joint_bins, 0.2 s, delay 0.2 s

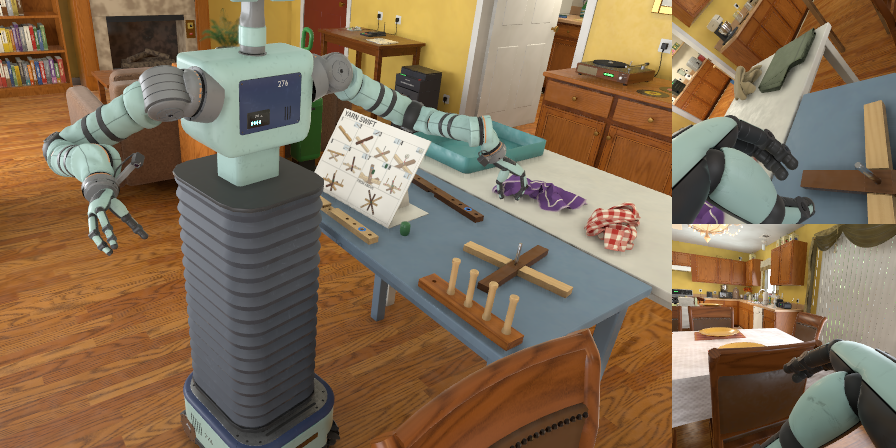R joints -47 37 42 144 47 -48 88, 271 -472 1112, 71 23 -66, 52 -81 28, 81, tips 13 -10 103, 18 89 104, 3 90 105. L joints 22 60 -13 97 57 -98 91, 497 485 1015, 4 5 -100, -73 -68 -7, 26, tips 13 -20 105, 20 -59 105, 6 -59 105. Torso joints 356. Base. Camera 1119 -801 1606, -62 63 -47, 69 72 5

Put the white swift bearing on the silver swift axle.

126 127 129 129 128 129 127 255 128 128 128 128 128 128 128 128 128 126 129 129 130 128 128 128 82 128 128 128 128 128 128 128 128 128 128 124 129 130
